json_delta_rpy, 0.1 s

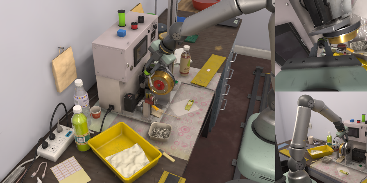R 581 1 230, 51 1 -86, -83 27 -49, 24. Camera 156 1010 923, 35 -72 -60, -90 -43 -2

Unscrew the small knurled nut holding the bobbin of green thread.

{"arm": {"rotation": {"roll": 0.1, "pitch": 0.0, "yaw": -0.1}, "grip": 0.00}}
